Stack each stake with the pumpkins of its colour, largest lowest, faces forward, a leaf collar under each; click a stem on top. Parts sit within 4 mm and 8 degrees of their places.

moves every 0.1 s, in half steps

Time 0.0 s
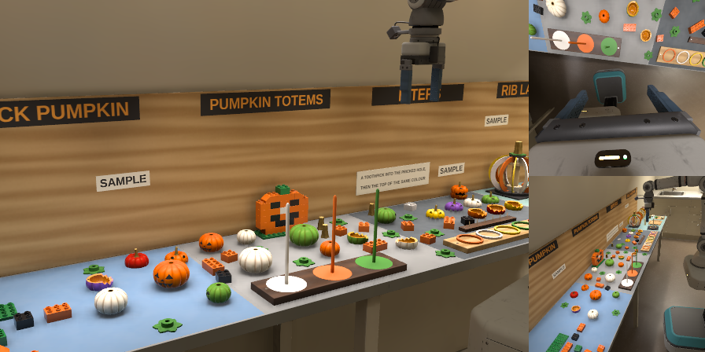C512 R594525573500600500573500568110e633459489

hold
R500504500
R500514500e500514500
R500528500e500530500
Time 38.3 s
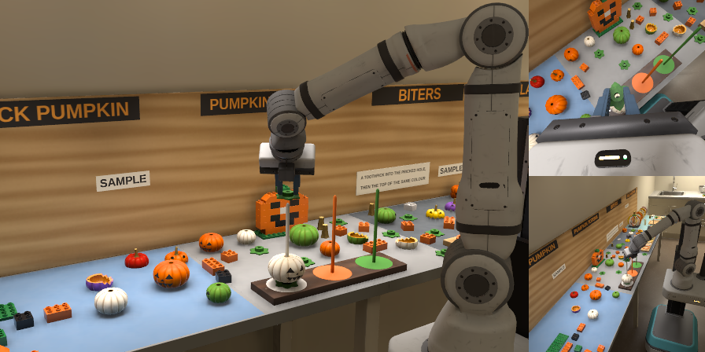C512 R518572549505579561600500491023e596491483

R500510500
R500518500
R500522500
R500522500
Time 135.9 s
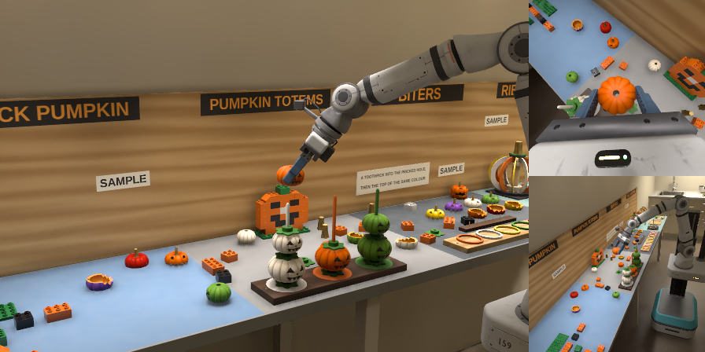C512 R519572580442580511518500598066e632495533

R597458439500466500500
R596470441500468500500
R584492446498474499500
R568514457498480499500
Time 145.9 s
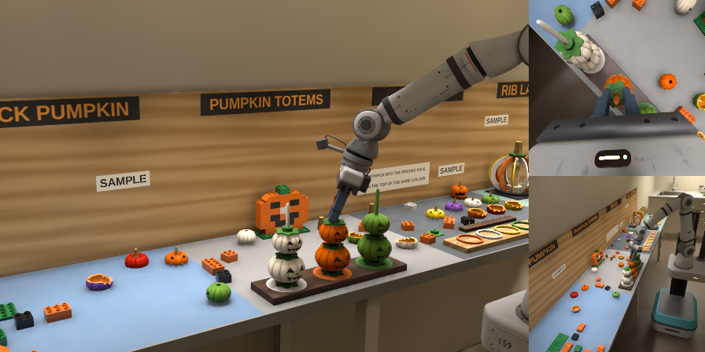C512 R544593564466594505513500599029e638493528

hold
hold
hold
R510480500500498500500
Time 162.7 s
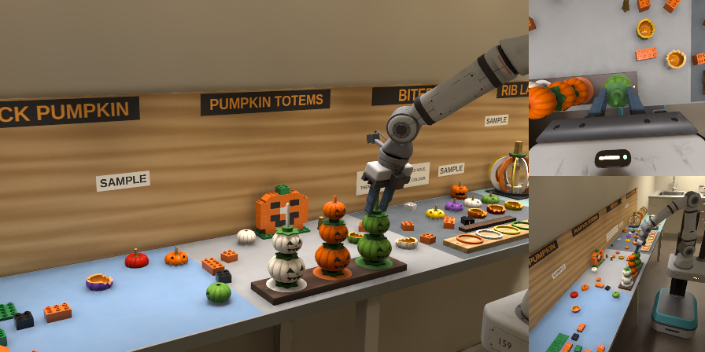C512 R573592582482594529585500552035e652491523

hold
R503480490
R506462474498504499500
R498452442496510499500
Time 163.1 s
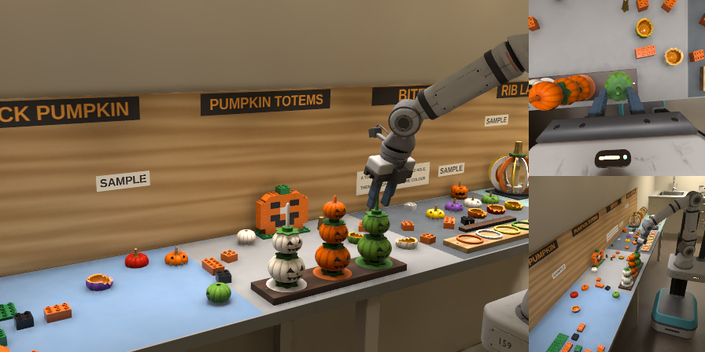C512 R573589580483594529586500552035e655491521

R482458414492516497500
R453472404491518495500
R428488407491520495534
R408500419492522497500
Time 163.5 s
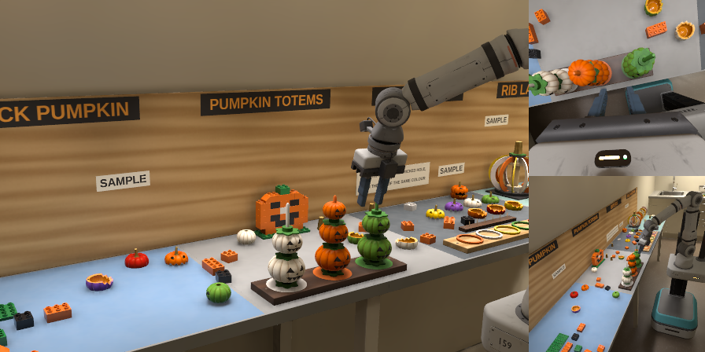C512 R562582560490596525592500538037e654491521

R401506429494522498500
R397508436494522498500
R395510442494524498500
R391510447496528499500
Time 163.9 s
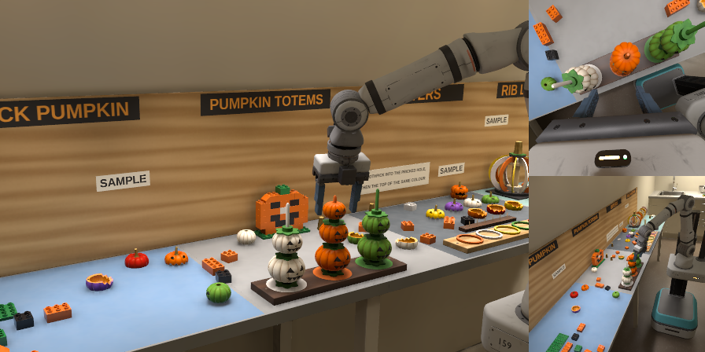C512 R544583548495597524597499524069e633494523

R391512451499530502500
R391516457500532503500
R391522464502534501500
R390532474502534501500
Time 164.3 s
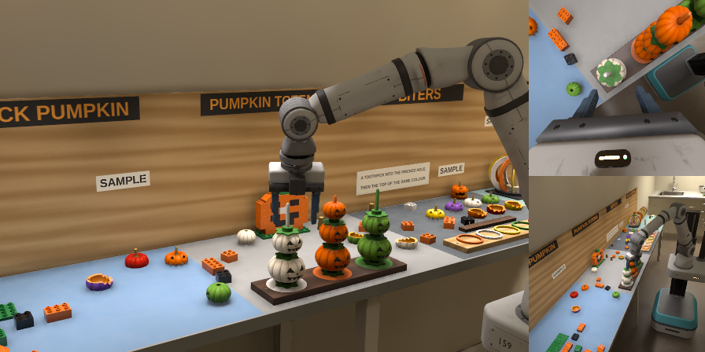C512 R518587538501597525600500498069e610503521

R390540481504530501500
R392546488504528501500
R397554492506526499500
R400562497506524499500
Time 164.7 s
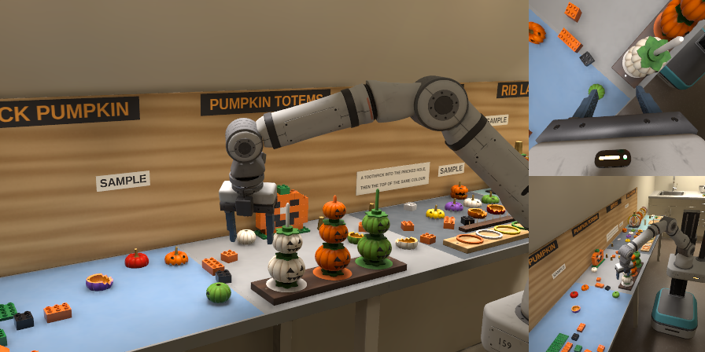C512 R498596536506596527598499479069e586521520

R406568497507520501500
R424568499504516501500
R446566500504510501500
R470548502502506501500
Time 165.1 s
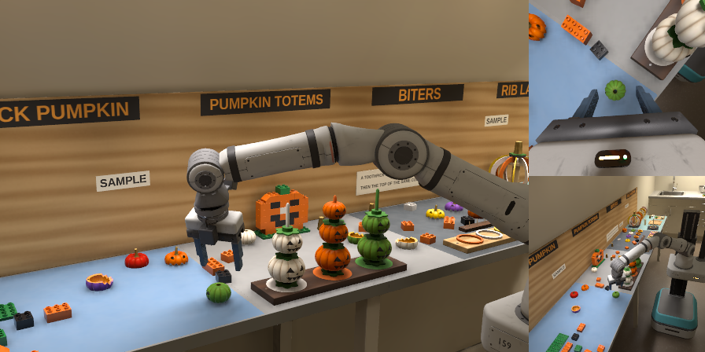C512 R482612536510595530594500467069e569544519

R487532500
R497514500
hold
hold
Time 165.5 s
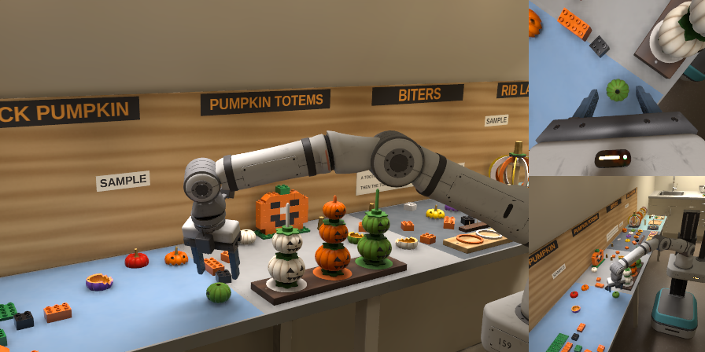C512 R481615536510595529594500466069e567548519

hold
hold
R502516501
R502534501
R502548501
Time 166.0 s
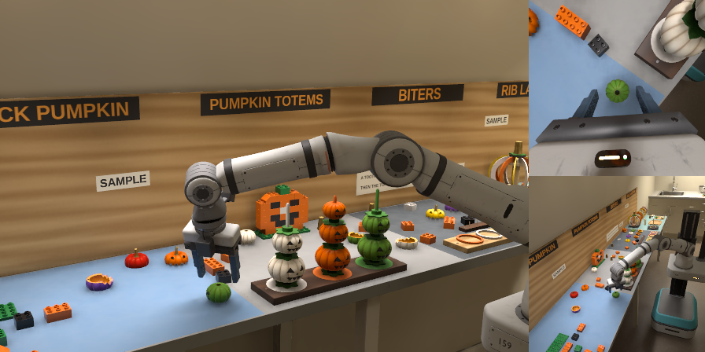C512 R481618536510595529594500467069e567548519

R500550500
R500542500
R500530500
R503516500
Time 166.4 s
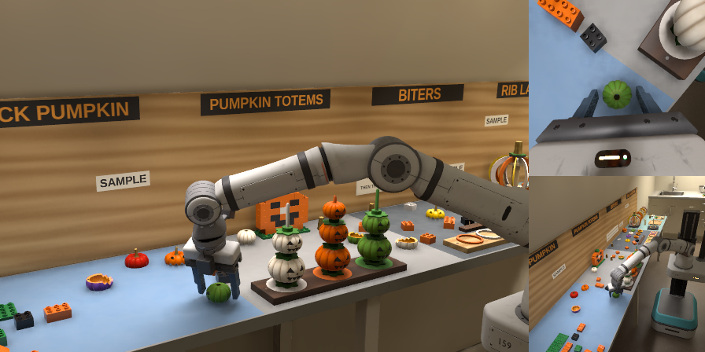C512 R481627536510595529594500467069e566551519

hold
R500498500
hold
R500500500500500500480
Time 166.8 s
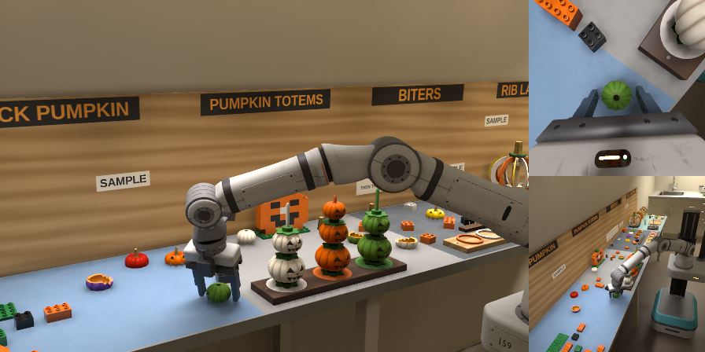C512 R481627536510595529594500467069e566551519

hold
hold
hold
hold
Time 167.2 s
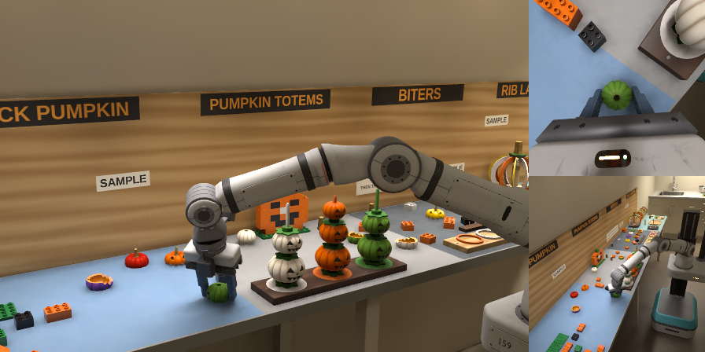C512 R481627536510595529594500467053e566551519

hold
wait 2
R502476504500496500505
R504450511500490500500
R516418525500476500500
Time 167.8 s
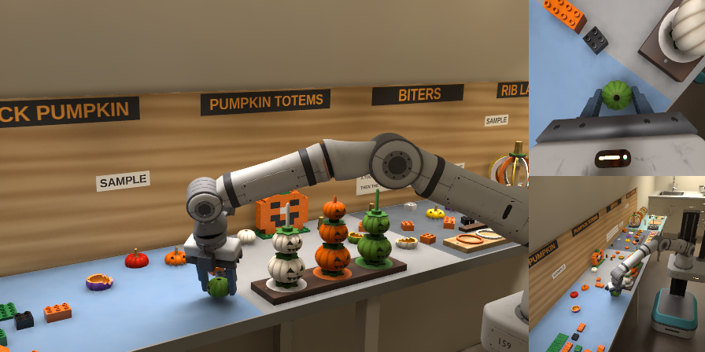C512 R481623537509595530595500470052e567548519

R529402541500462500500
R543394549500452500500
R555400554500448500500
R563410553500444500500
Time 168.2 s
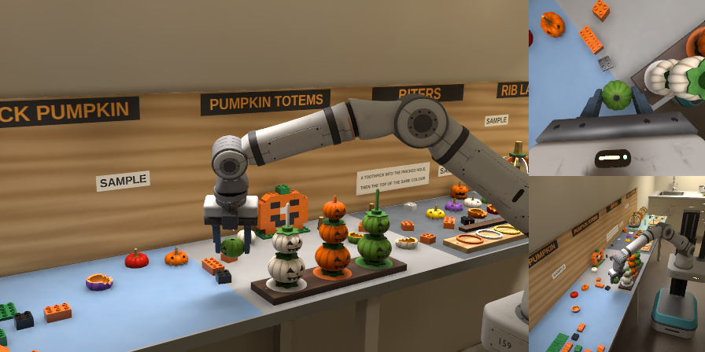C512 R489603546499595531600500502052e581527523

R573416553501444498500
R580424551501444498500
R587430548500444500500
R594436546500444500500
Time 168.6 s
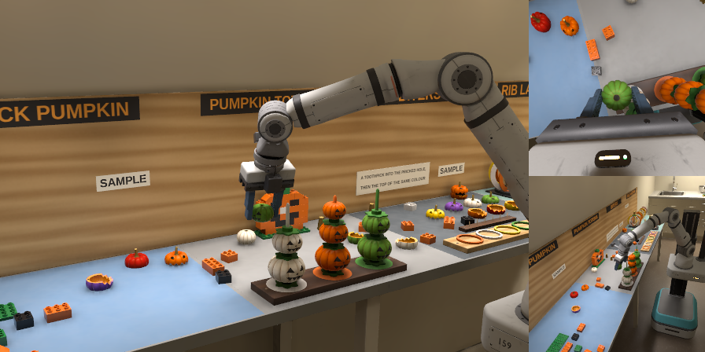C512 R506587557487595528591500542052e603508527

R598440544501446498500
R599448543501446498500
R602452542501446498500
R606454541500448500500
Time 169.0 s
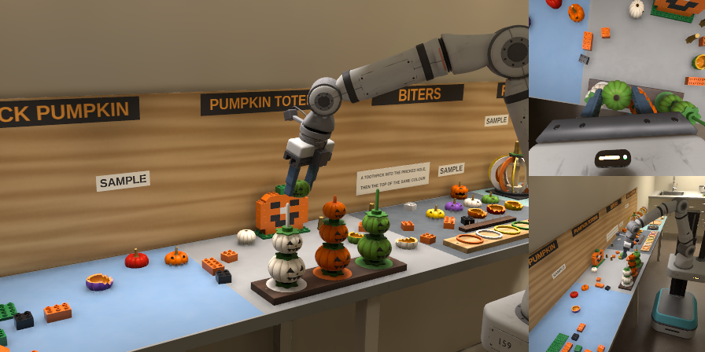C512 R527575566477595522568500574052e627496528

R607456539500448497500
R608462537500448497500
R610466539501446498500
R613474538501446498500
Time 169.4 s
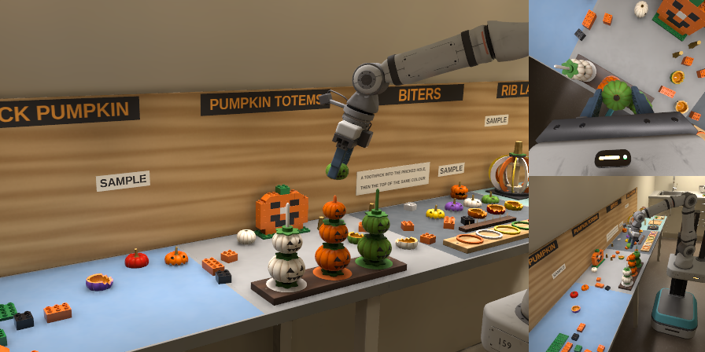C512 R547568573471595512540500591052e647492525

R611486537501448498500
R596510533501454498500
R577530525501462498500
R546538516500476497500
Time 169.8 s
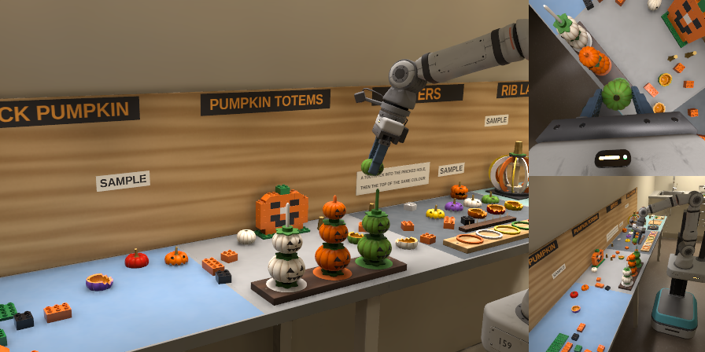C512 R570568580468595501503500600052e657491520

R519532508500490497500
R503518502
hold
R500500500
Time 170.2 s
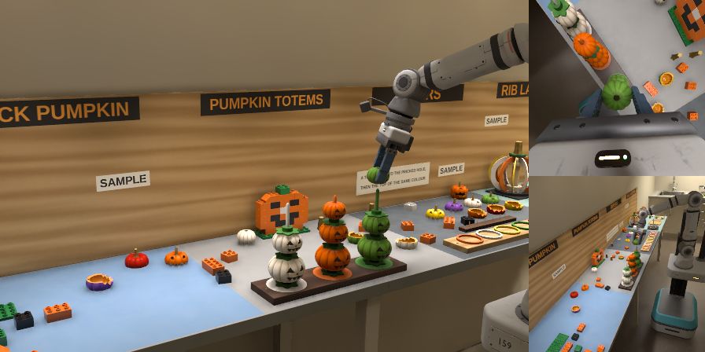C512 R572573581470595500499500600052e656491521

hold
R500502500
R501510498
R501518498
R498522499
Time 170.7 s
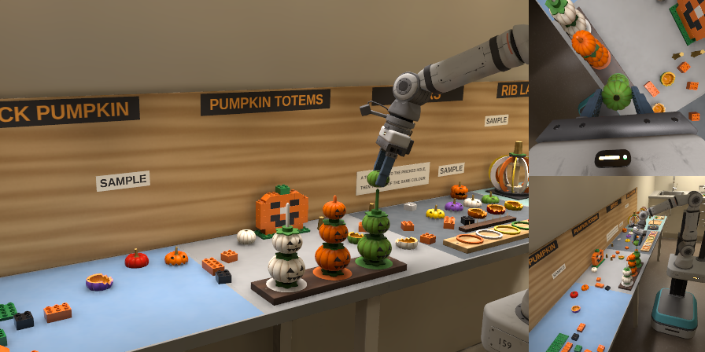C512 R573575581470595500499500600052e656491521

R498522499
R500526500
R502532501
R500544500
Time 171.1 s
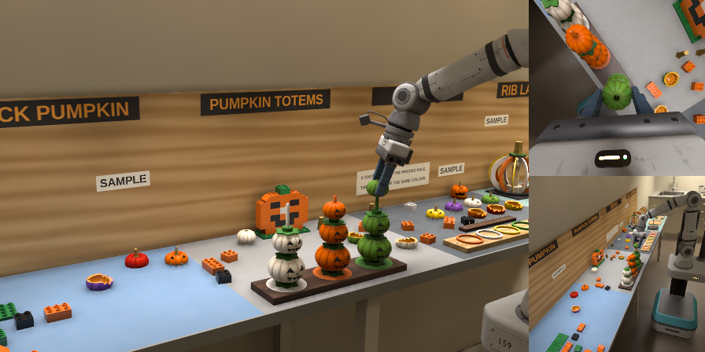C512 R572582581470595500499500600052e654491523

R500552500
R500544500
R500526500500498500514
hold
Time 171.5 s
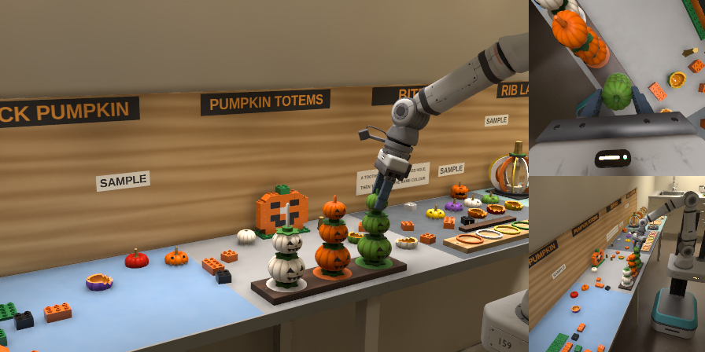C512 R572589581470595500498500600052e651491525

R500502500
hold
hold
hold
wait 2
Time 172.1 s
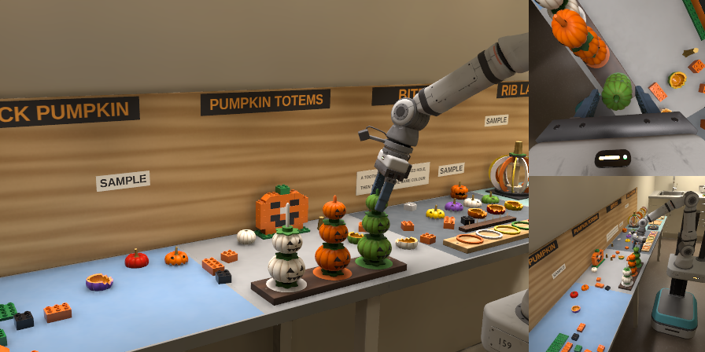C512 R572589581470595499498500600066e651491525

R504480501500502500500
R506458502500504500503
R491446508500506497500
R465450515499512494500
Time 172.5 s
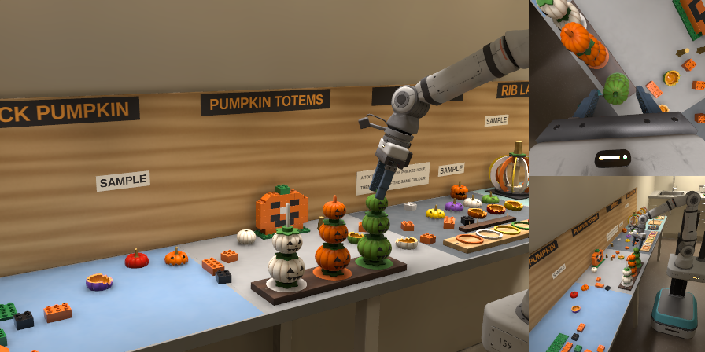C512 R571581582471596501501500600069e653491523

R434470529499520492500
R412492540501528493500
R402518550499534494500
R401534554498538499500
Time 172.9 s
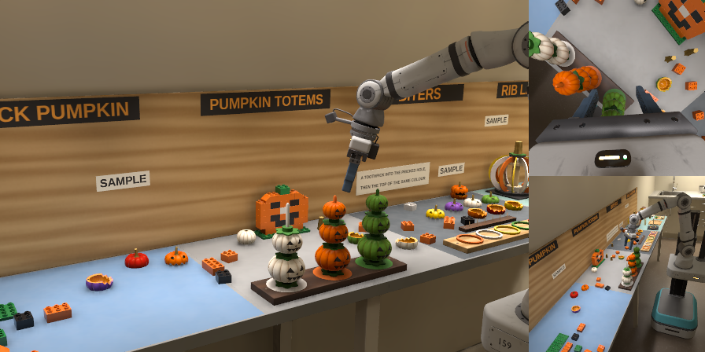C512 R553581591477597506523500597069e640494533

R402542555500538503500
R404546557502538504500
R404548557502538504500
R406550558502538504500
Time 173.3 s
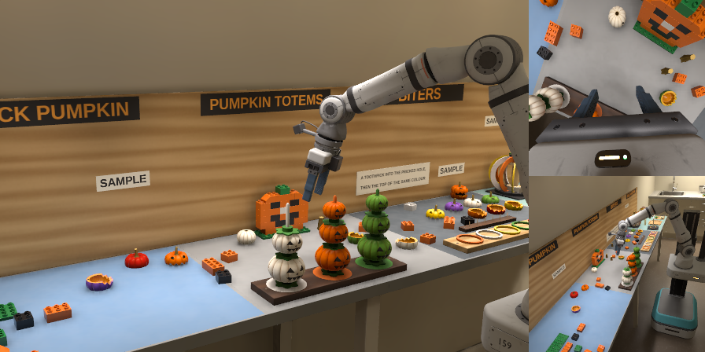C512 R533590603477597513549500587069e621501544

R406550558502538504500
R407550556502538504500
R408552557502536504500
R408554557503536502500
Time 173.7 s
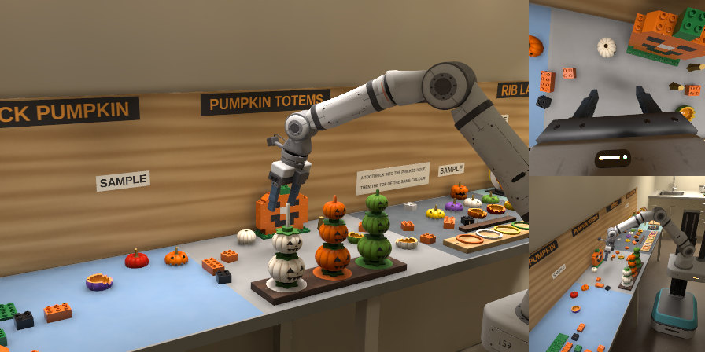C512 R516599613480596519568500573069e603515554

R410554556503536502500
R411554554505536504500
R425548550505532504500
R440540540503526502500
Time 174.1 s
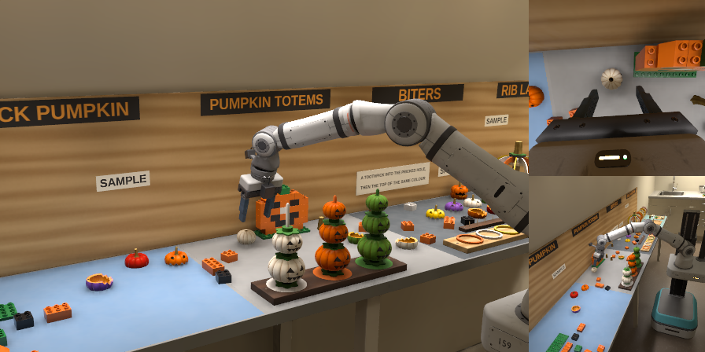C512 R497611625485595526585499552069e586536562

R459528526500516503500
R476518514502508501500
R491508508502504501500
hold
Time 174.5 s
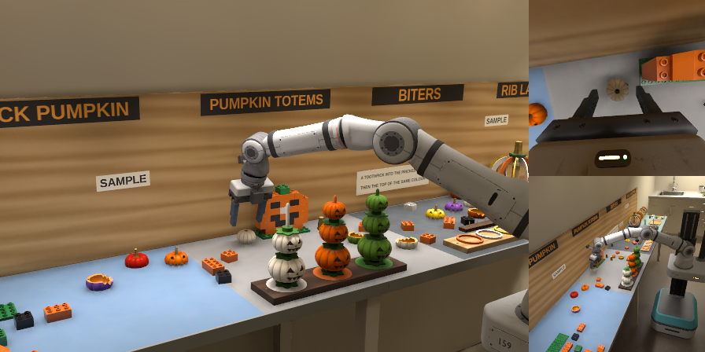C512 R492615628486595528589500546069e580546565

hold
hold
R498516499
R498532499
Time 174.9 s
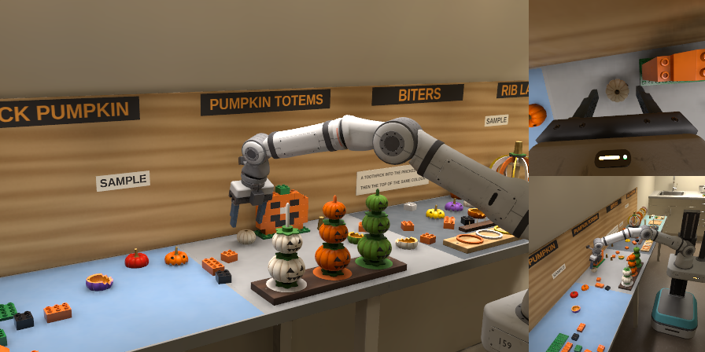C512 R492617628486595528589500547069e580547565

R498548499
R500550500
R500544500
R500530500
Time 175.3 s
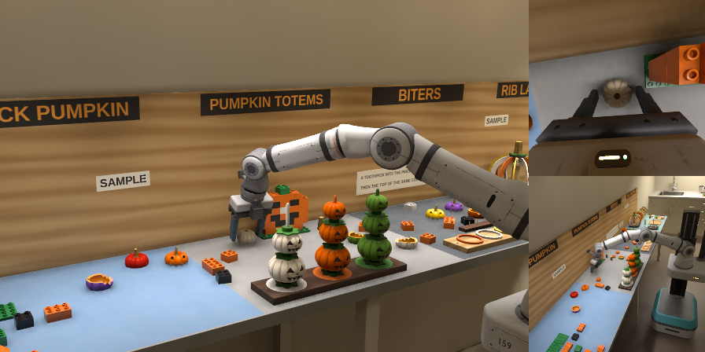C512 R492626628486595528589500547069e579549566

R500514500
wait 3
R500500500500500500480
hold
hold
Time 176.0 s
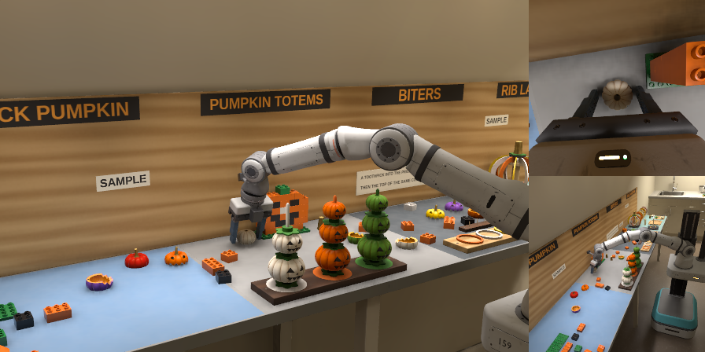C512 R492627628485595528588500547069e579550566

hold
hold
hold
hold
hold
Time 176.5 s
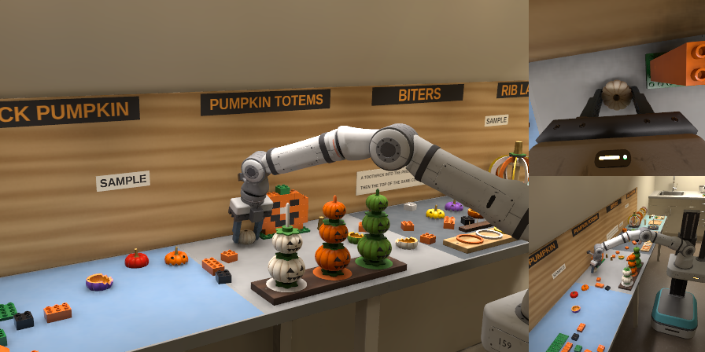C512 R492627628485595528588500547052e579550566

R502480497500502500505
R503458490500508500500
R508430471500520500500
R511414450500532500500
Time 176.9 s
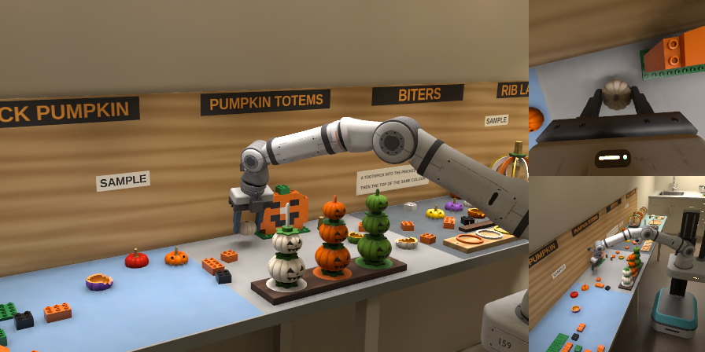C512 R493618624488595529593500538052e580546563

R515408436500542500500
R519410428500548500500
R520416424500552500500
R522418421498552499500
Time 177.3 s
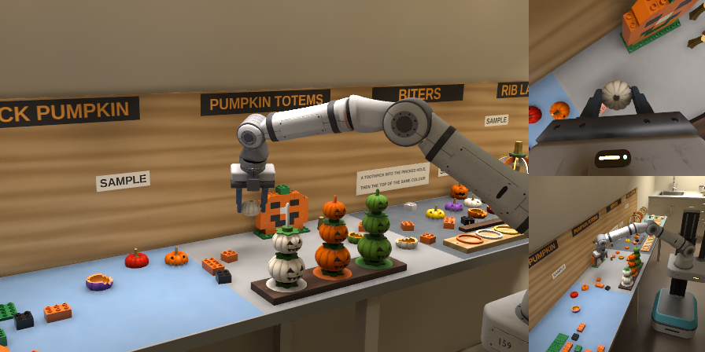C512 R497599609498595532600501503052e582534554

R522422418498554499500
R520424417498554499500
R523426413500556500500
R525428410500556500500
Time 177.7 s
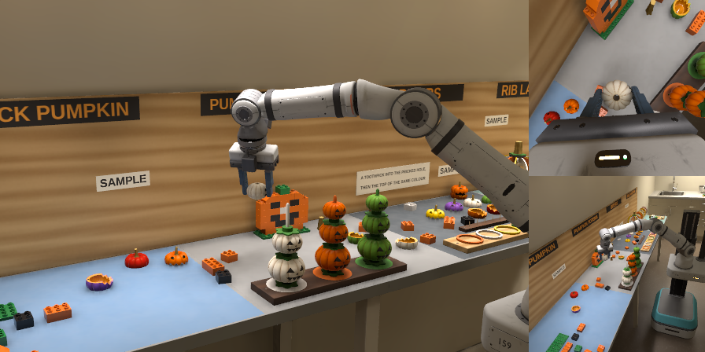C512 R502583591510595530593501464052e584528545

R528434407498554499500
R529438406498554499500
R532444402498554499500
R536450401500554500500
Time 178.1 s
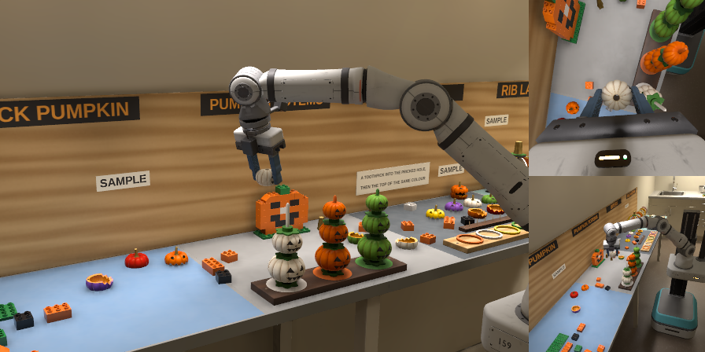C512 R508571571521595523573501432052e586524537

R541464397500550500500
R542478398498548499500
R541500413497540500500
R534520435497530500500
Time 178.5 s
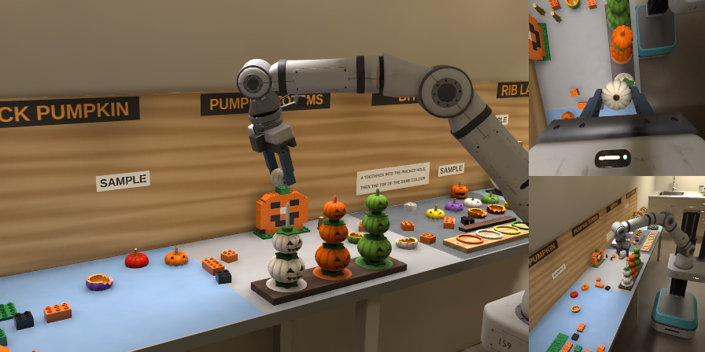C512 R516567553526595516550501414052e592516529

R521530461500518500500
R508528483500508500500
R501516496
hold
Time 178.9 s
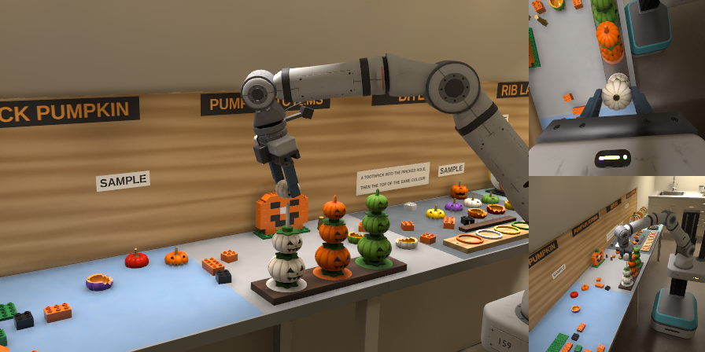C512 R518572548528595514543501410052e594514528

hold
R502510501
R503520500
R503522500
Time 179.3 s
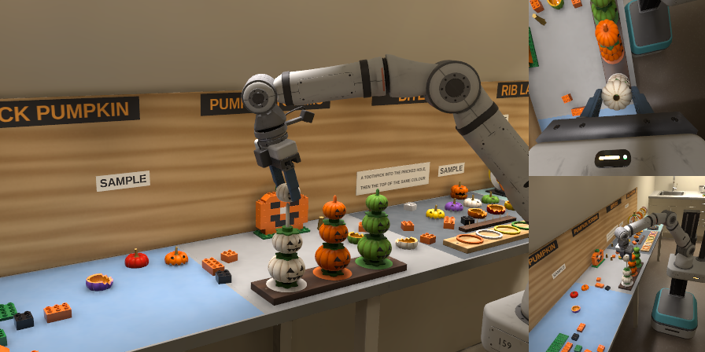C512 R519575548528595514543501410052e595514528

R500520500
R500524500
R500534500
R500546500500502500500
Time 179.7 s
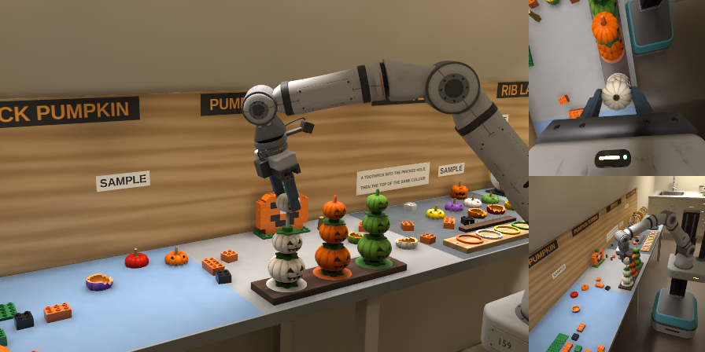C512 R519581548528595514543501410052e594514528

R500552500
R502542501
R502524501500500500514
R500510500
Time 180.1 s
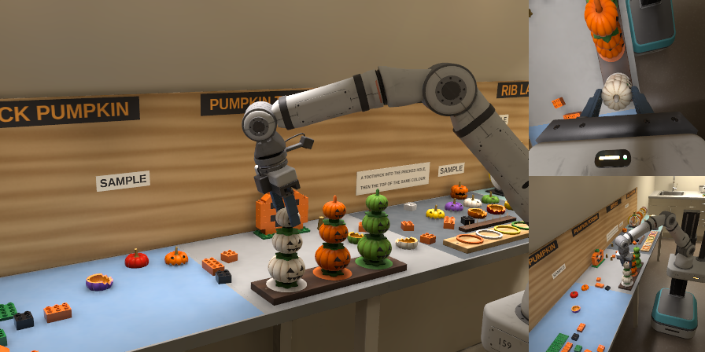C512 R519589548528595514542501409052e593515528

hold
hold
hold
hold
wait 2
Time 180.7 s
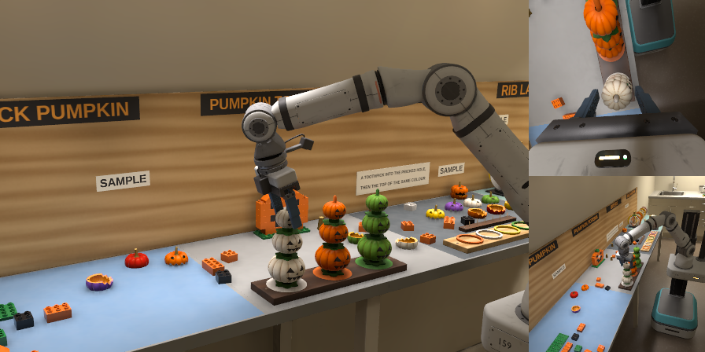C512 R519589548528595514542501409066e593515528

R499478502500498500500
R501454506499496502500
R519436528496490505500
R542434554495484509500
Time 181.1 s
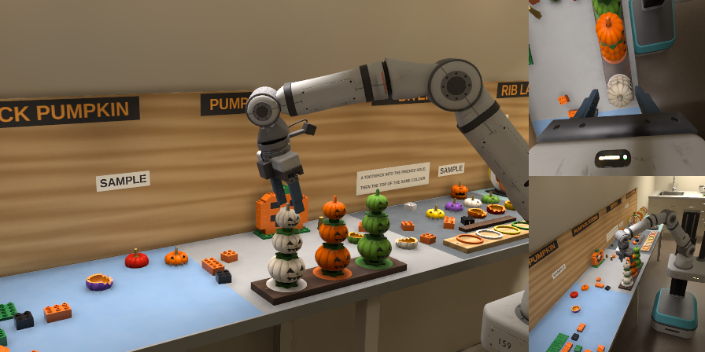C512 R521580552525596514547500412066e596513528

R558452582495476509500
R561478597496470505470
R559502606498468503500
R557512609498466503500
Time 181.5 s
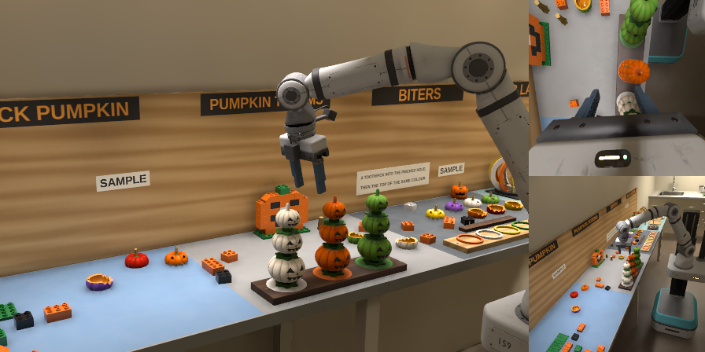C512 R532576569519597515562500422064e609505534

R557520609499466502500
R552526608500466500500
R551530607500466500500
R551530607500466500500
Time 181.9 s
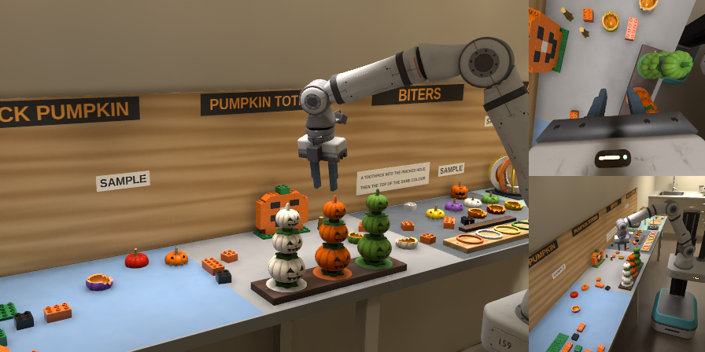C512 R545582595513598518581500442036e616502540

R552532608500466500500
R549532608500466500500
R551532607500466500500
R549530608502466501500
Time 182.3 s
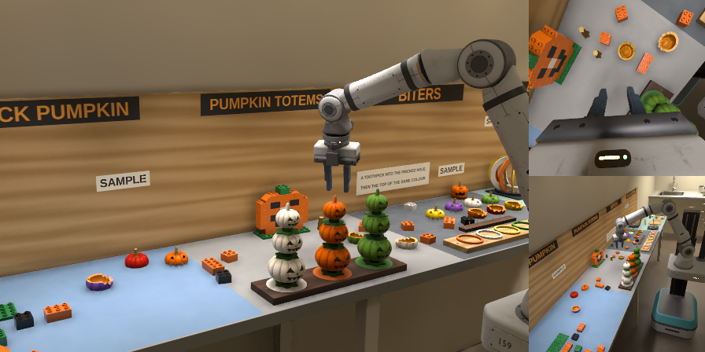C512 R555589617508598520593500464036e619503549

R551530607502466501500
R551530607500466500500
R548532607501466498500
R548532607501466498500
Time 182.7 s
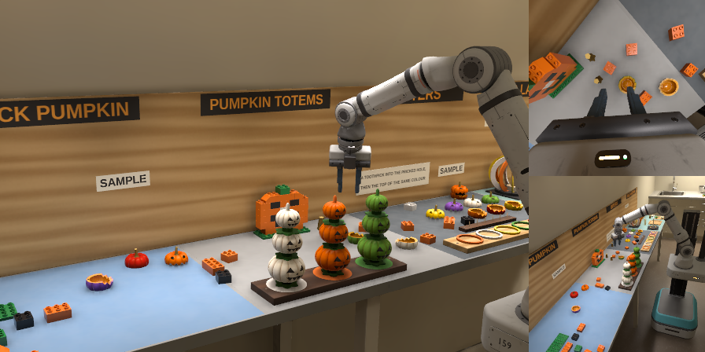C512 R566595640503598521599500488036e621507559

R549532605500466500500
R551532607500466500500
R551532607502466501500
R549532605502466501500
